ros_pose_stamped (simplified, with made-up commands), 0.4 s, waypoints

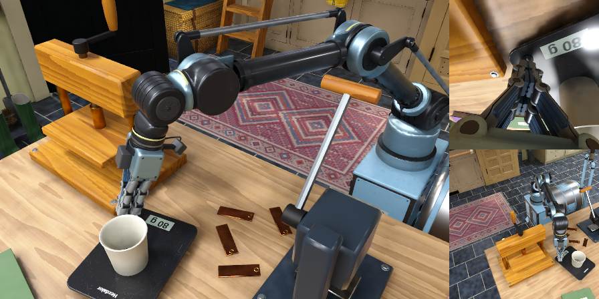R 580 976 50, 15 32 -93, -90 44 0, 0. Camera 76 1281 621, 50 -62 -61, -78 -63 0
pose: {position: {x: 0.5800, y: 0.9764, z: 0.0501}, orientation: {x: -0.522, y: 0.833, z: 0.098, w: 0.153}}
gripper: {position: 0.0000}

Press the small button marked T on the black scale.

pose: {position: {x: 0.5797, y: 0.9762, z: 0.0373}, orientation: {x: -0.520, y: 0.835, z: 0.096, w: 0.153}}
